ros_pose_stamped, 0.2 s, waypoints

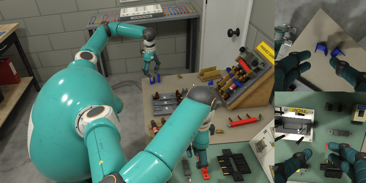R 329 -406 173, -1 0 -100, 13 99 0, 28, tips 0 -23 145, 12 22 147, -12 22 147. L 432 275 80, 0 0 -100, 93 36 0, 34, tips 0 26 146, 12 -25 146, -12 -25 146. Base. Camera 82 -790 772, 18 79 -59, 95 -30 -11
right_pose: {position: {x: 0.3288, y: -0.4056, z: 0.1733}, orientation: {x: -0.067, y: -0.998, z: 0.000, w: 0.004}}
right_gripper: {position: 0.0279}
right_thumb: {thumb_x: 0.0000, thumb_y: -0.0233, thumb_z: 0.1454}
right_index: {index_x: 0.0115, index_y: 0.0217, index_z: 0.1466}
right_middle: {middle_x: -0.0115, middle_y: 0.0217, middle_z: 0.1466}
left_pose: {position: {x: 0.4325, y: 0.2749, z: 0.0796}, orientation: {x: -0.565, y: -0.825, z: 0.001, w: 0.001}}
left_gripper: {position: 0.0335}
left_thumb: {thumb_x: 0.0000, thumb_y: 0.0257, thumb_z: 0.1457}
left_index: {index_x: 0.0115, index_y: -0.0249, index_z: 0.1465}
left_middle: {middle_x: -0.0115, middle_y: -0.0249, middle_z: 0.1464}
base: {forward: 0.0000, left: 0.0000, turn_left: 0.000}

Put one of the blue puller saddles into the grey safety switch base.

right_pose: {position: {x: 0.3288, y: -0.4055, z: 0.1732}, orientation: {x: -0.067, y: -0.998, z: 0.000, w: 0.004}}
right_thumb: {thumb_x: 0.0000, thumb_y: -0.0232, thumb_z: 0.1454}
right_index: {index_x: 0.0115, index_y: 0.0215, index_z: 0.1469}
right_middle: {middle_x: -0.0115, middle_y: 0.0215, middle_z: 0.1469}
left_pose: {position: {x: 0.4328, y: 0.2739, z: 0.0686}, orientation: {x: -0.567, y: -0.824, z: 0.001, w: 0.001}}
left_gripper: {position: 0.0334}
left_thumb: {thumb_x: 0.0000, thumb_y: 0.0260, thumb_z: 0.1457}
left_index: {index_x: 0.0115, index_y: -0.0249, index_z: 0.1467}
left_middle: {middle_x: -0.0115, middle_y: -0.0250, middle_z: 0.1463}
